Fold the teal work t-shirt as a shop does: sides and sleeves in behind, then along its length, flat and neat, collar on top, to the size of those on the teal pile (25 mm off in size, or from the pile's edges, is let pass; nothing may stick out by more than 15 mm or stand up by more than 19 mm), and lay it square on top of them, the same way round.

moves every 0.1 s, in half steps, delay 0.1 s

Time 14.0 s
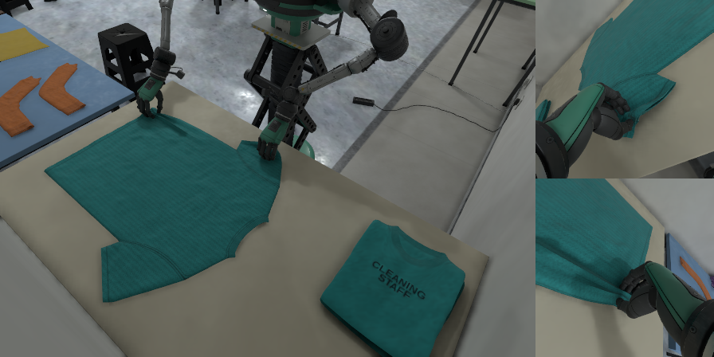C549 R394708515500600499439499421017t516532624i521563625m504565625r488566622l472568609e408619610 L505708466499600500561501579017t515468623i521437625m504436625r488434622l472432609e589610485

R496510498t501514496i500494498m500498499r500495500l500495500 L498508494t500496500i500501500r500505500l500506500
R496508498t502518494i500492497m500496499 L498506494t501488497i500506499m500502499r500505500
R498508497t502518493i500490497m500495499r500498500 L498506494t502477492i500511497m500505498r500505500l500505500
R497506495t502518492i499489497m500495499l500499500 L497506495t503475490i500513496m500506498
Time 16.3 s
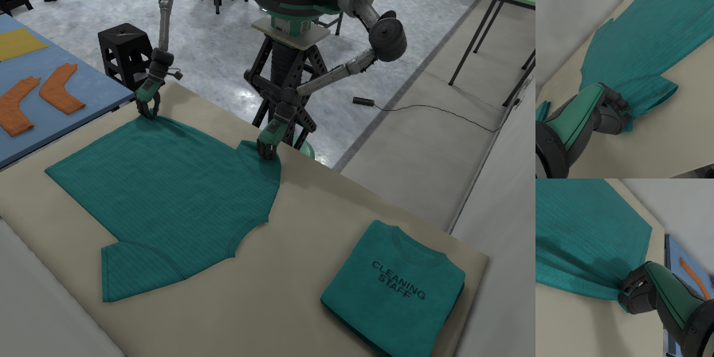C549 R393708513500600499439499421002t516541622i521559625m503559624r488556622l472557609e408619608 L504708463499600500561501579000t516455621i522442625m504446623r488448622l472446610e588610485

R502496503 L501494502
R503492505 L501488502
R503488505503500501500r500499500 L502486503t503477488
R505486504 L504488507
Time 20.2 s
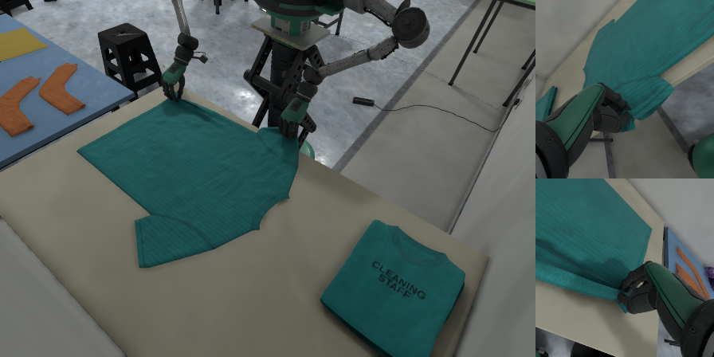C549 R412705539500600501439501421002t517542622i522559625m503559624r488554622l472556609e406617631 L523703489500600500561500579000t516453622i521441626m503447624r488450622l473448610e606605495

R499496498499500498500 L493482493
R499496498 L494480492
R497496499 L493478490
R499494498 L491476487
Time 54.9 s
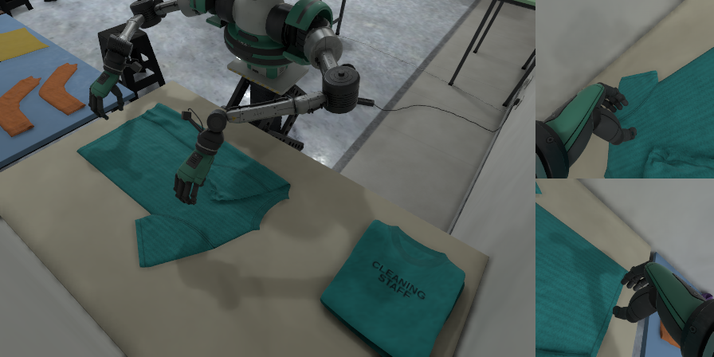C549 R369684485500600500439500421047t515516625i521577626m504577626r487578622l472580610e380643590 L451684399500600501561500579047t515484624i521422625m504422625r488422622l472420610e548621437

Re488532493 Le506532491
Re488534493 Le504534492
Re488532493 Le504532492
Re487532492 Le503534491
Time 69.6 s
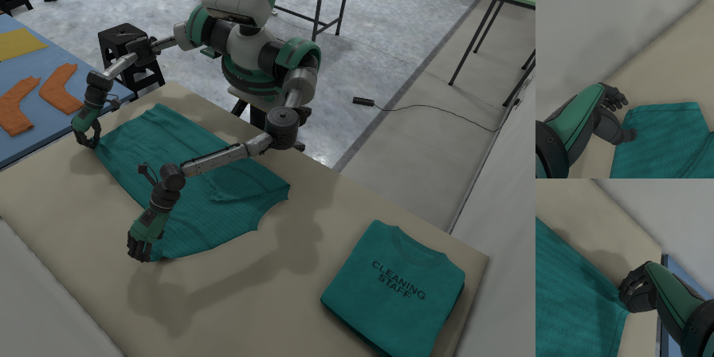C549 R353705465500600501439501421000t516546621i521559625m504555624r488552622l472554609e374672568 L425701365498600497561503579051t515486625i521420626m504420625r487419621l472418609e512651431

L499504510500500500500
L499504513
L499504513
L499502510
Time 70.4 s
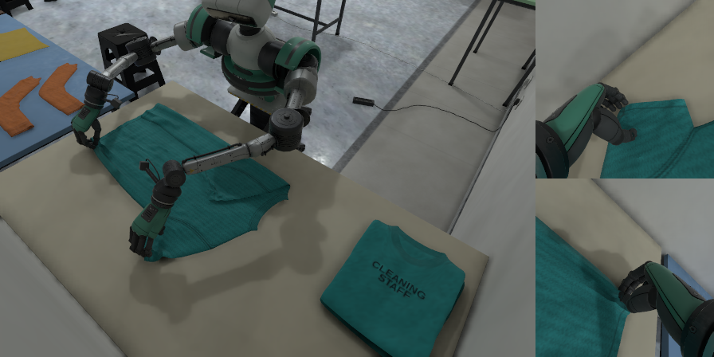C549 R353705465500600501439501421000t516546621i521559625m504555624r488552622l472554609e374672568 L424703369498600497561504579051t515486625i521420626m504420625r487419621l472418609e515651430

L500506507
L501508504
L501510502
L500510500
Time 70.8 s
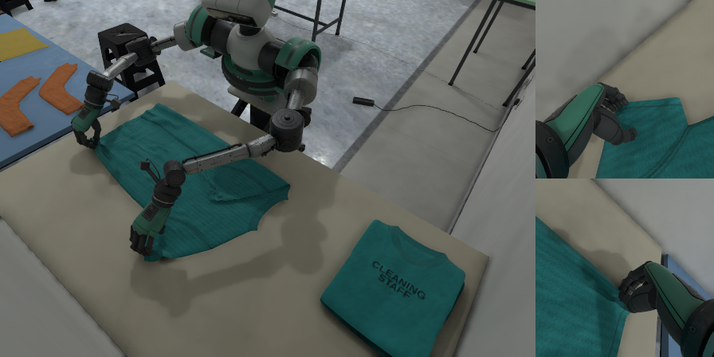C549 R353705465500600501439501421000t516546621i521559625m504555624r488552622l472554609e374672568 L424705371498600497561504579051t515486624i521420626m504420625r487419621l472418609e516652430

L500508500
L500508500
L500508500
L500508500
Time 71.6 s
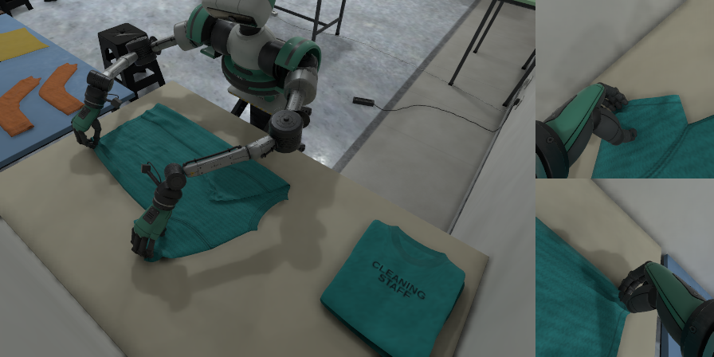C549 R353705466500600501439501421000t516546621i521559625m504555624r488552622l472554609e374672568 L424708371498600497561503579051t515486624i521420626m504420625r487419621l472418609e515653430

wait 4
L500502500
L500504500
L498506501
hold
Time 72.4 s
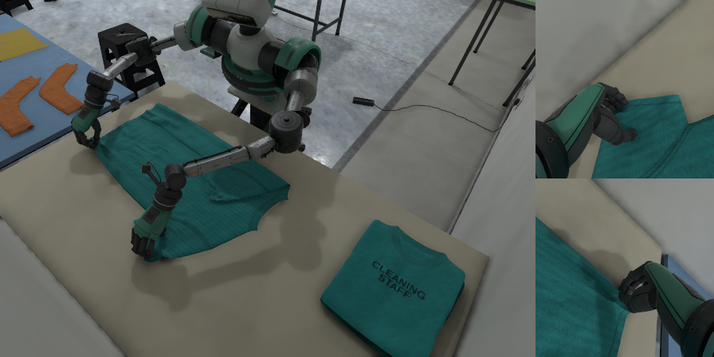C549 R353705465500600501439501421000t516546621i521559625m504555624r488552622l472554609e374672568 L424708371498600497561504579051t515486624i521420626m504420625r487419621l472418609e515653430

L500506500
L500508500t502499500
hold
hold
L500508500
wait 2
L500508500499500503500t502498500i500502499m500502500r500502500l500501500
Lt501495500i500503499m500501500r500506500l500505500
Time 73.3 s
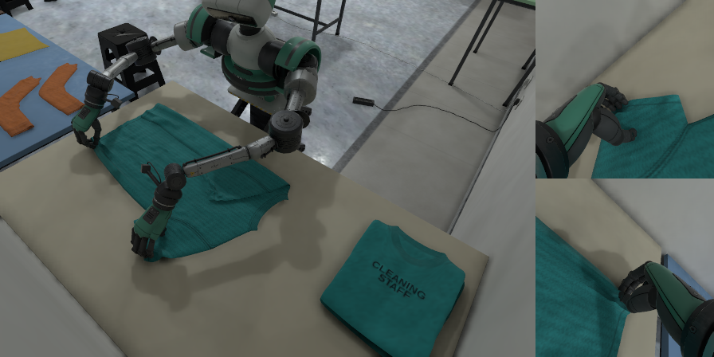C549 R353705465500600501439501421000t516546621i521559625m504555624r488552622l472554609e374672568 L424708371498600497561503579051t514486624i521420626m504420625r487419621l472418609e515653431

L501510502t501487499i499506499m500503500
L502510503t502478496i499511499m500505499r500505500l500504500
L504508502t503471493i499515498m500508499r500503500l500503500
L503508501i500513498m500508499r500505500l500505500
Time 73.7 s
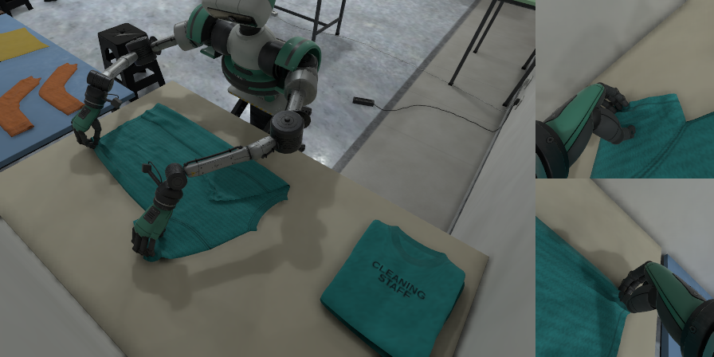C549 R353705466500600501439501421000t516546621i521559625m504555624r488552622l472554609e374672568 L424708371497600497561504579042t514480624i521424625m504422625r487425621l472423609e516654430

L504506502t501491498i500507499m500507499r500506500l500507500
L505506504t499503502m500505500r500508500l501507500
L505506504t499506504i500500501l501506500
L504508502t499508503i500498501m500500501r500502500l500502500
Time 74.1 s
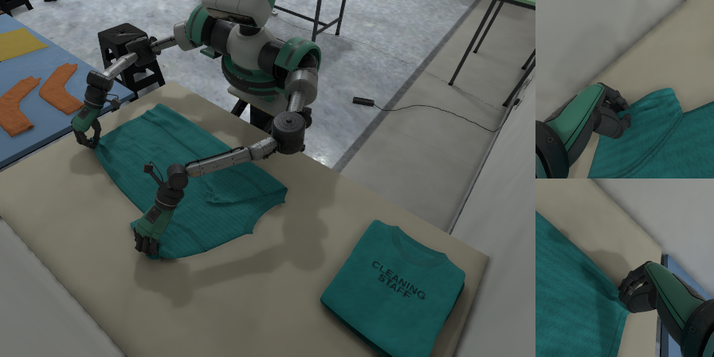C549 R353705465500600501439501421000t516546621i521559625m504555624r488552622l472554609e374672568 L424708372496600497561505579008t517458619i520438623m504432623r487432621l472430609e517654430

L504510502t499510503i500496501m500499501r500499500l500499500
L505510504t499513503i501494502m500498502r500496500l500496500
Lt499510503i501496502m500500502r500499500l500498500
L505512504t499509503m500501501
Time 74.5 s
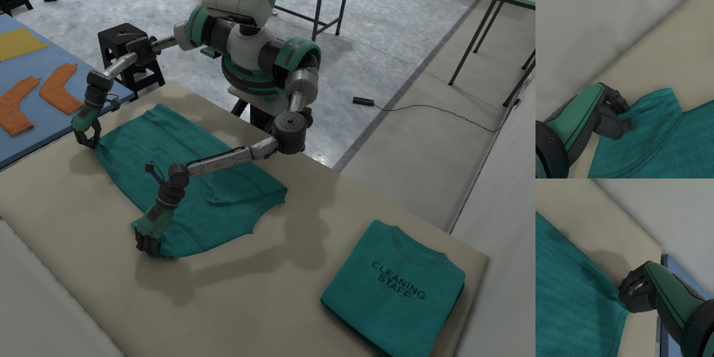C549 R353705466500600501439501421000t516546621i521559625m504555624r488552622l472554609e374672568 L425708372496600497561505579017t515466622i521435624m504432624r487433621l473431609e518654430

L505514504t500505502i500500501r500502500l500502500
L505514504t500501501i500501500r500505500l500506500
L505512504t501493498i499506498m500503499r500506500l500506500
L505512504501500497500t502486496i499510497m500506498l500505500
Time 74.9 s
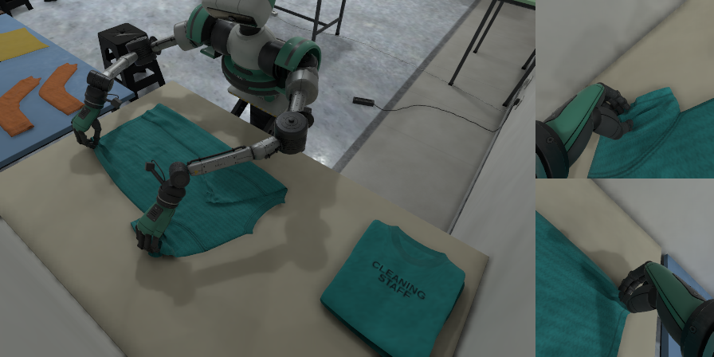C549 R353705466500600501439501421000t516546621i521559625m504555624r488552622l472554609e374672568 L425708373496600497561505579020t515468623i521433626m504433625r487434621l472432609e519654430

L505512504t502481493i499512496m500507498
Lt503479491i500512496m500507498
L505508504t502483492i500511497m500505499r500502500l500502500
L506508506t502483492i500512496m501505499l500502500
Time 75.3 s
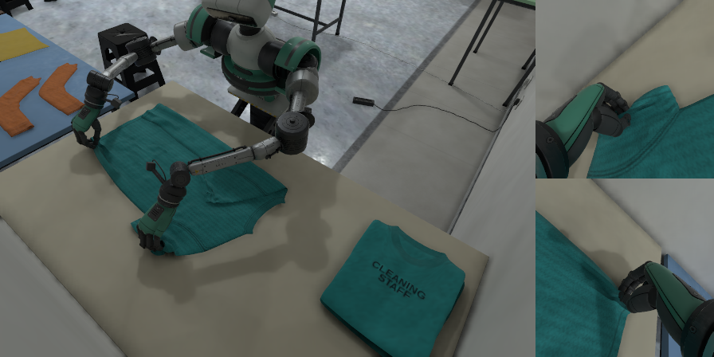C549 R353705465500600501439501421000t516546621i521559625m504555624r488552622l472554609e374672568 L426708373497600496561505579001t516456620i520441623m504439623r487439621l472437609e520654430

L506510506t502483492m501505499r500503500l500503500
Lt502482491i499514495m500506498r500503500l500503500
L505512504m500506498
Lt502482491i499515495r500502500
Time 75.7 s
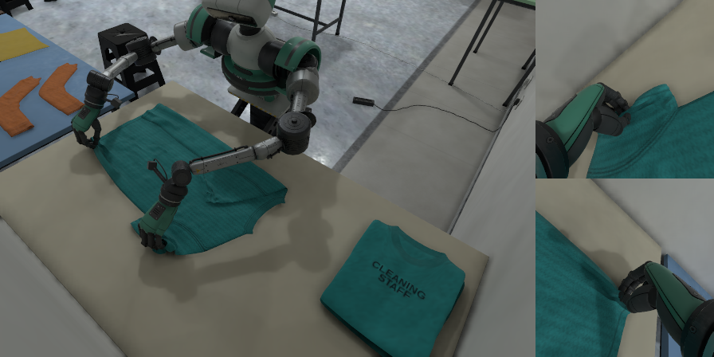C549 R353705465500600501439501421000t516546621i521559625m504555624r488552622l472554609e374672568 L426708374496600496561505579000t516455620i521440624m504440624r487442621l472440609e521654430

Lt502481491l500501500
L503512501i500516495m500506498
Lr500501500l500501500
L503512501t502480490i499517494m500507498r500502500l500502500
Lm501507498
Lt502479489m501507497r500502500
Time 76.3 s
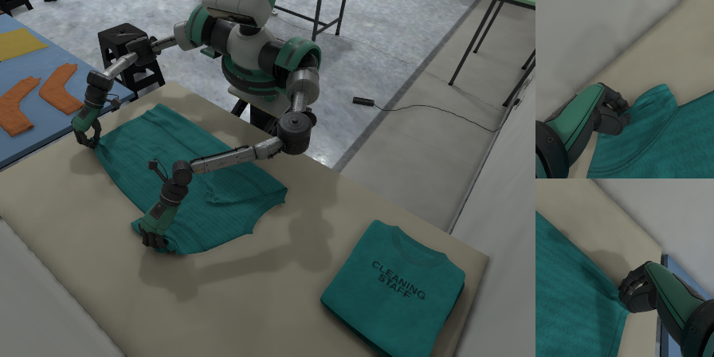C549 R353705466500600501439501421000t516546621i521559625m504555624r488552622l472554609e374672568 L426708374496600496561505579000t516455621i521441625m504441624r487444622l472443609e521654429

L503512501m501507497
Li500517493
hold
Lm500507497
L503506501
R499500498498500501500 L503500501502500496500
R499498498497500502500 L504492502l500501500
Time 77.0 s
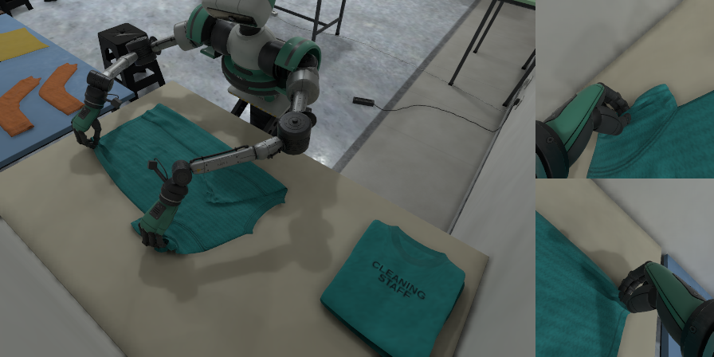C549 R353705465500600501439501421000t516546621i521559625m504555624r488552622l472554609e374672568 L427708375496600496561505579000t516455621i521441625m504442624r487446622l472444609e521654429

R500496500497500502500 L504486502
R503496501497500502500 L505478504502500499500
R502496499 L503474505
R500494500498498501500 L504474507501500497500
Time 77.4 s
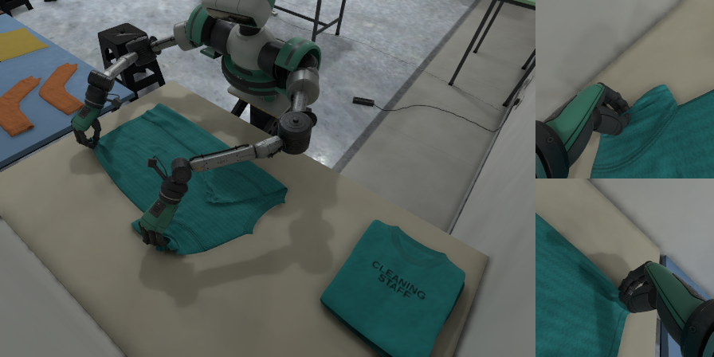C549 R353704465498600499439498421000t516546621i521559625m504555624r488552622l472554609e374672569 L427705375498600498561503579000t516455621i521441625m504442624r487446622l472444609e522653429

R500492500 L507474507
R501490502 L509472511t503478489
R504486502 L512470514
R505484504 L514470517r500501500
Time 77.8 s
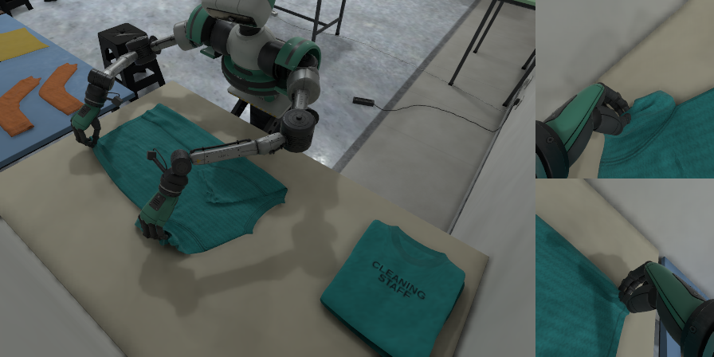C549 R353703465498600498439497421000t516546621i521559625m504555624r488552622l472554609e374672570 L429700377499600498561502579000t516455621i521441625m504442624r487446622l472444609e523650429

R503482505 L515470519i499518493m500507497
R503482508 L518470519
R504482507 L518468519
R507484507498500501500 L519468521500500500500m501507497e526482499
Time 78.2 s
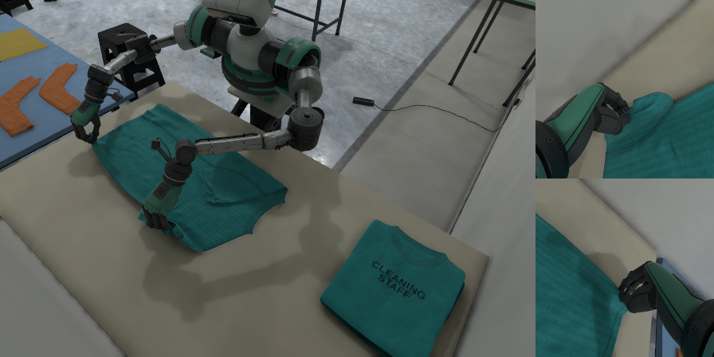C549 R353700466498600498439497421000t516546621i521559625m504555624r488552622l472554609e374670570 L431694380499600498561502579000t516455621i520441625m504442624r487447622l472444609e528648429

R508484509497500502500 L519470521498500501500
R508484512497500502500 L520472523498500501500
R508484512497500502500 L520472523497500502500
R511488512 L521472524497500502500
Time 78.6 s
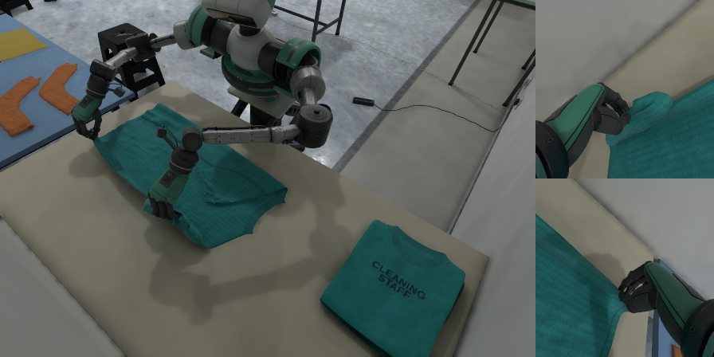C549 R355696468497600496439495421000t516546621i521559625m504555624r488552622l472554609e373669572 L436687385498600497561504579000t516455621i520441625m504443624r487447622l472444609e534645429

R512488514497500502500 L522472526497500502500
R512488514497500502500 L522472526498500504500
R512488514497500502500 L522472526498500504500
R511488517497500502500 L522476526497500502500
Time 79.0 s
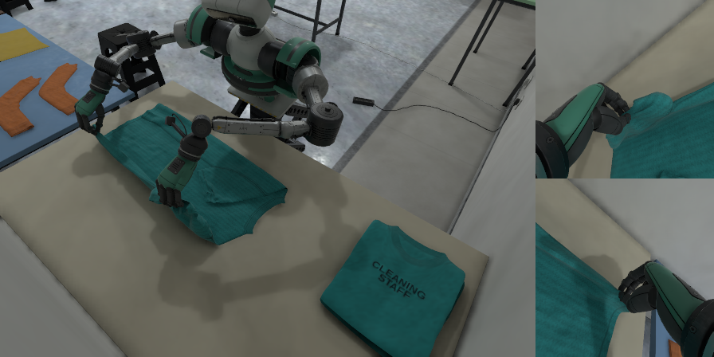C549 R357693471495600494439492421000t516546621i521559625m504555624r488552622l472554609e373668576 L440681391496600494561508579000t516455621i520441625m504442624r487447622l472444609e541644429

R513490516495500503500 L523482528497500502500
R513496516 L523490528497500502500
R512498514497500502500 L522496526
R510498515497500502500 L521498524498500501500e526496507
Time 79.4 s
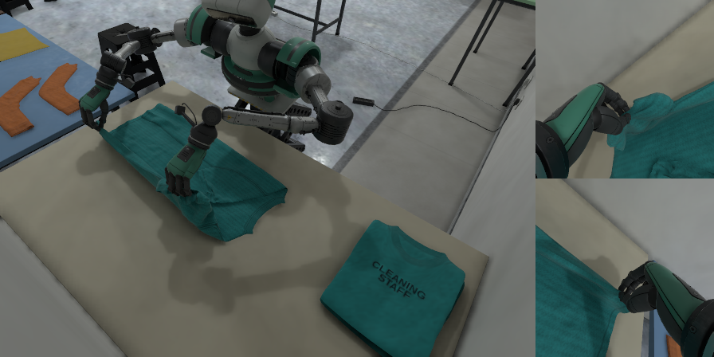C549 R360691474493599491440488421000t516546621i521559625m504555624r488552622l472554609e373667581 L445677396493599491561511579000t516455621i520441625m504442624r487447622l472444609e548643431

R509500513497500502500 L521500524497500502500e527494508
R509500513 L520500523
R511498512498500501500 L517500522498500501500
R509500511498500501500 L516502520498500501500
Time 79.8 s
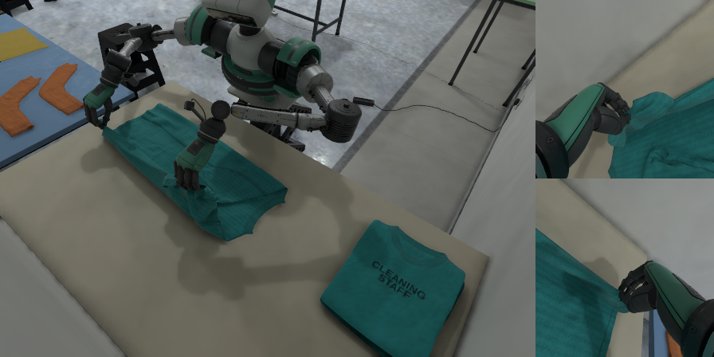C549 R362691477491599488440485422000t516546621i521559625m504555624r488552622l472554609e374665585 L449677402492599489560514579000t516455621i520441625m504442624r487447622l472444609e553643432

R507502510498500501500 L515502519498500501500
R506500508498500501500 L513500516
R504500507 L512500514498500501500
R503500505498500501500 L508500509
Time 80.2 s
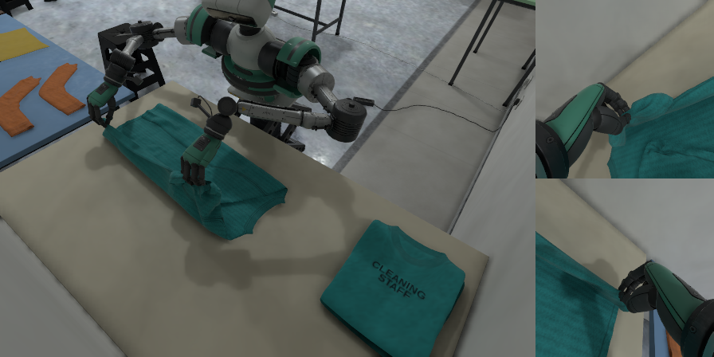C549 R363691479490599487440484422000t516546621i521559625m504555624r488552622l472554609e374664588 L452677406491599487560515578000t516455621i520441625m504442624r487447622l472444609e557643433

hold
hold
R500500500
hold
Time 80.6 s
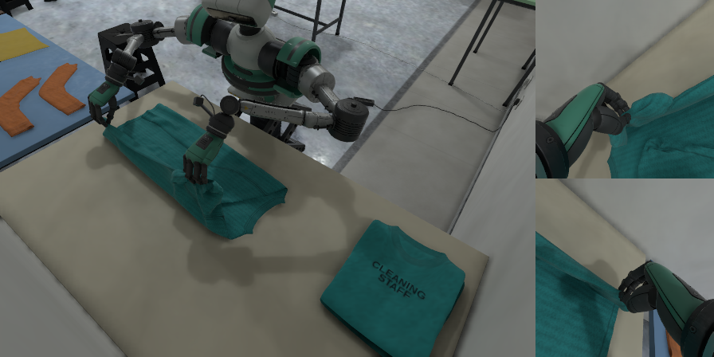C549 R364691479490599486440483422000t516546621i521559625m504555624r488552622l472554609e375664589 L453677407491599487560516578000t516455621i520441625m504442624r487447622l472444609e558644434

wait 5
R499498498 L499500498 B499500500
R497498495 L497500495 B497500500
R494500492 L496498493 B495500500
R493498490 L493498490 B493500500
R489498488 L489498488 B492500500
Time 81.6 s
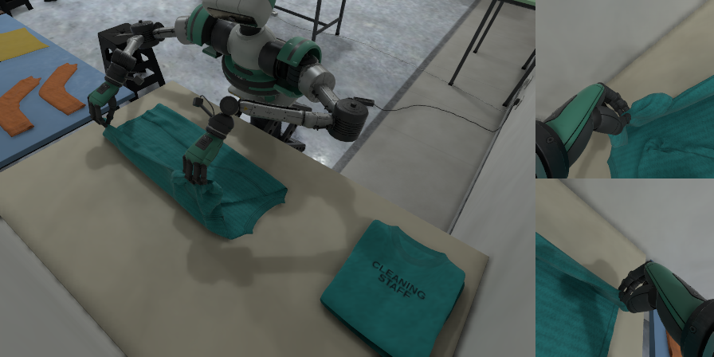C549 R364692479490599486440483422000t516546621i521559625m504555624r488552622l472554609e375665589 L453677406491599487560516578000t516455621i520441625m504442624r487447622l472444609e558644435

R487498484 L487498484 B490500500
R485498481 L485498481 B488500500
R484498480 L484500480 B486500500
R484498480 L483498478 B485500500
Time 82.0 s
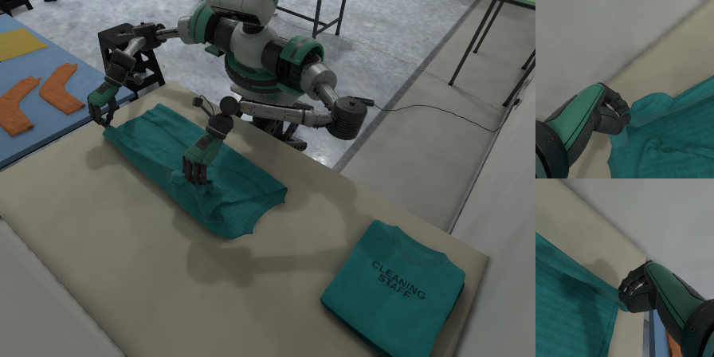C549 R363691479490599486440483422000t516546621i521559625m504555624r488552622l472554609e377666588 L453677406491599487560516578000t516455621i520441625m504442624r487447622l472444609e558644437

R483500478 L482498476 B485500500
R482500476 L482498476 B485500500
R481500475 L481500475 B484500500
R479498476 L482500476 B484500500
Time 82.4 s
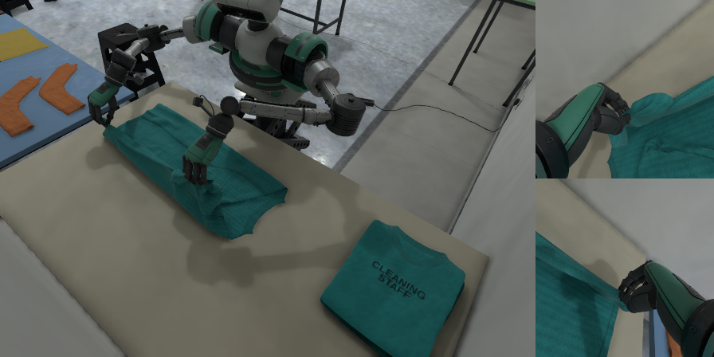C549 R364691479490599486440483422000t516546621i521559625m504555624r488552622l472554609e381668588 L453677406491599487560516578000t516455621i520441625m504442624r487447622l472444609e557644441

R483498478 L481498479e481494496 B485500500
R484498480 L483498478 B486500500
R484500480 L483500478 B486500500
R485502481 L485500481 B488500500
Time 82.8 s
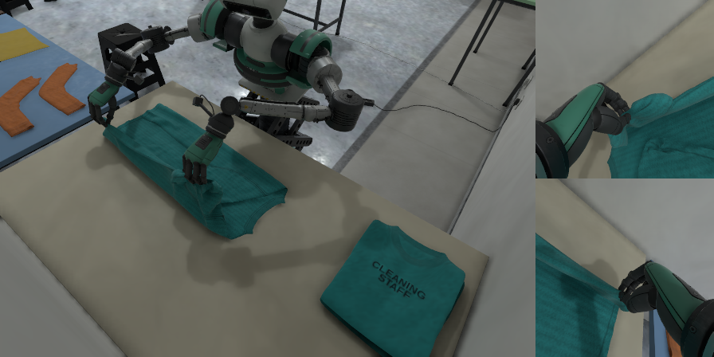C549 R364691479490599486440483422000t516546621i521559625m504555624r488552622l472554609e385669588 L453677406491599487560516578000t516455621i520441625m504442624r487447622l472444609e557643445

R487500484 L487498484 B489500500
R488498486 L489500488 B491500500
R491498489 L492500491 B493500500
R493498493 L494498492 B495500500
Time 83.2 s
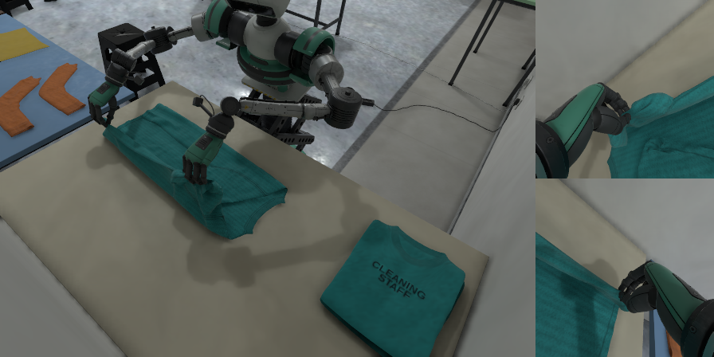C549 R364692479490599486440483422000t516546621i521559625m504555624r488552622l472554609e388669588 L453677407491599487560516578000t516455621i520441625m504442624r487447622l472444609e556643448

R497502495
L499500498
hold
hold
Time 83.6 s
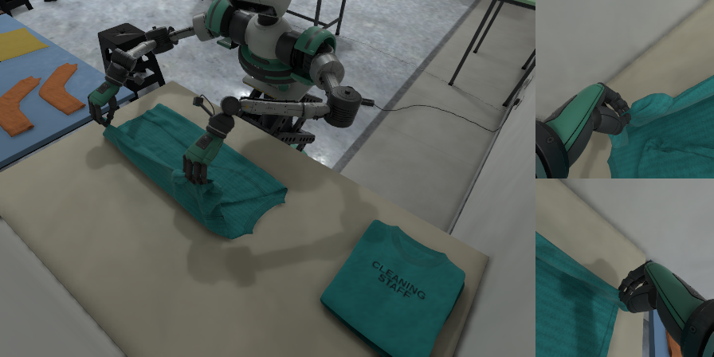C549 R364691479490599486440483422000t516546621i521559625m504555624r488552622l472554609e389670588 L453677407491599487560516578000t516455621i520441625m504442624r487447622l472444609e556643449

hold
hold
hold
hold
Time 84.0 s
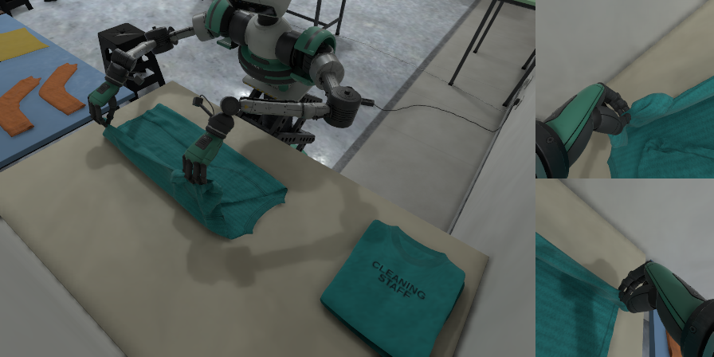C549 R364692479490599486440483422000t516546621i521559625m504555624r488552622l472554609e389670588 L453677406491599487560516578000t516455621i520441625m504442624r487447622l472444609e556643449

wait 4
R502500503498500501500 L503502505498500501500
R503500505 L509504511497500502500
R504500507497500502500 L512506514497500502500
R506500508 L513508516498500504500
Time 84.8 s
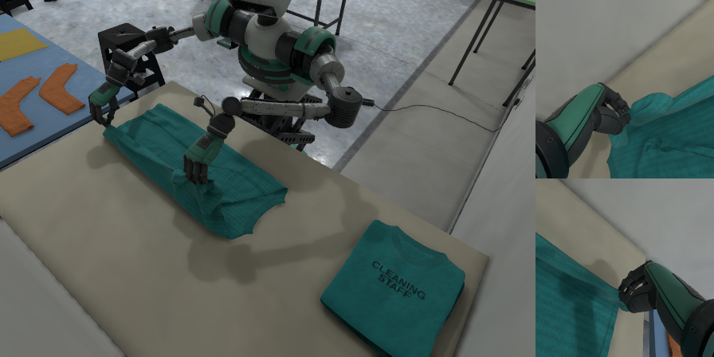C549 R364692479490598486440482422000t516546621i521559625m504555624r488552622l472554609e389670588 L454678407490599486560517578000t516455621i520441625m504442624r487447622l472444609e557644449

R507502510498500504500 L515510519496500505500
R508502509496500505500 L515510519493500504500
R508504509495500503500 L518512519495500503500
R507504510495500503500 L519516521496502505500
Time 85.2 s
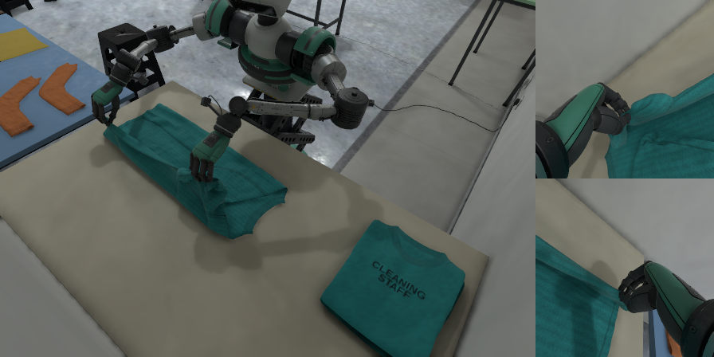C549 R365692481487598483440478423000t516546621i521559625m504555624r488552622l472554609e389670592 L457680411487598482559522577000t516455621i520441625m504442624r487447622l472444609e563645450

R508506512496500505500 L517516522494502506500
R508506512495500503500 L517516522494500506500
R507506510493500504500 L519520521493500504500
R507508510493500504500 L518520519493500504500
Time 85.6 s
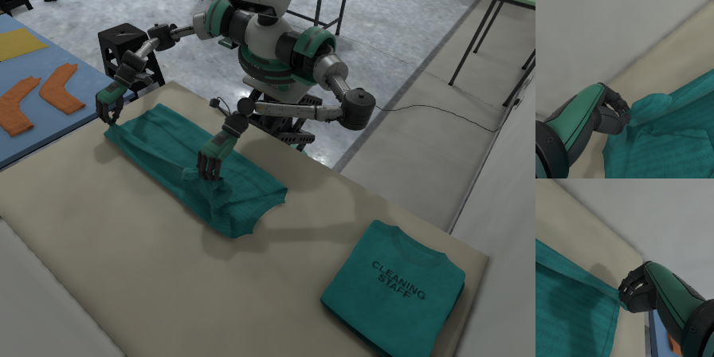C549 R367693483484597479441474424000t516546621i521559625m504555624r488552622l472554609e389670596 L461683415483596478559528576000t516455621i520441625m504442624r487447622l472444609e569648452

R507508510494500506500 L516522520493500504500
R508508509496500505500 L515524519493500507500
R507510510495500503500 L515526519493500507500
R507512510493500504500 L516524516493500504500
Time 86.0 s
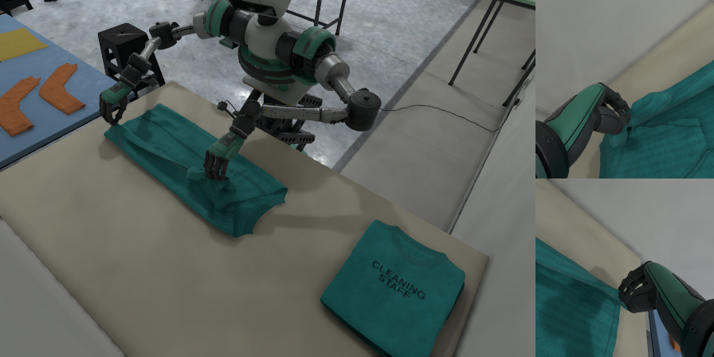C549 R368695485481595475442469425000t516546621i521559625m504555624r488552622l472554609e390670600 L464688419480594474558533574000t516455621i520440625m504442624r487447622l472444609e574650454

R507512507493500504500 L513524516493500504500
R507512507495500503500 L512524514493500504500
R506510508495500503500 L511524512495500503500
R506510508496500505500 L509524511495500503500m500508497
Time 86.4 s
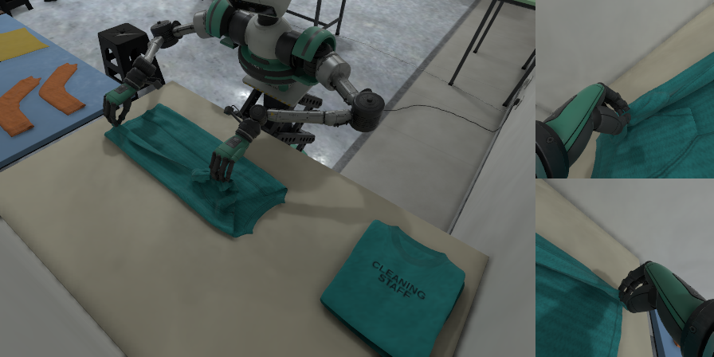C549 R369698487478593471443463426000t516546621i521559625m504555624r488552622l472554609e391671604 L467694423475592468556540572000t516455621i520440625m504442624r487447622l472444609e578652456

R506512508496500505500 L507522510496500505500
R504512507495500503500 L506518508496500505500t503478489
R505510504495500503500 L506516508497500502500i500519493l501501500e504500502
R505510504497500502500 L504514507497500502500r500501500
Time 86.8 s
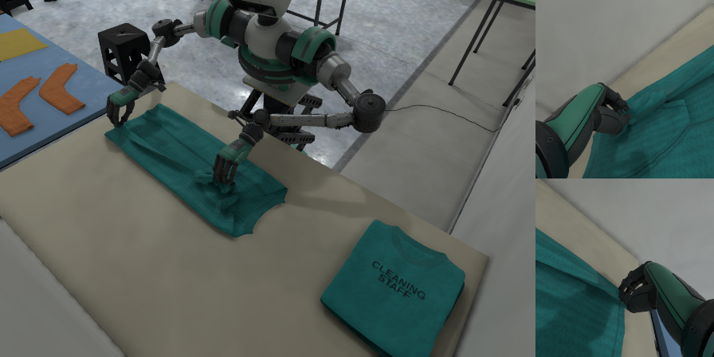C549 R370700488475591468444459428000t516546621i521559625m504555624r488552622l472554609e391671607 L468698425473590465555544571000t516455621i520440625m503443625r487447622l472444609e580654457

R503510505497500502500 L503512505497500502500t503477488
R503508505 L503512505497500502500i500520492m501508496l500501500
L503506501r500501500
hold
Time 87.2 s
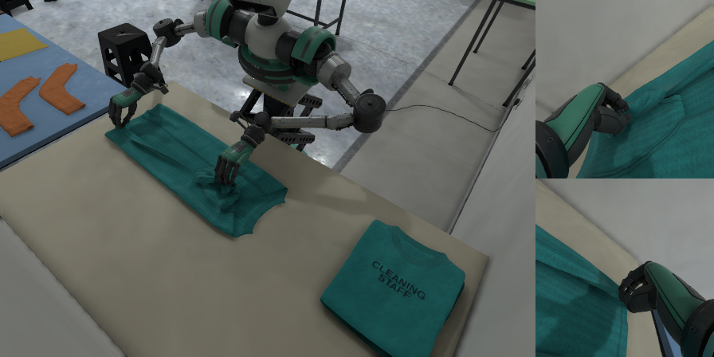C549 R371702489473590465445456429000t516546621i521559625m504555624r488552622l472554609e392671609 L469701426471588463554547570000t516455622i520441626m503443625r487448622l473446609e580655457

L500500500
hold
hold
L498494501499498496500
L497488502496498491500
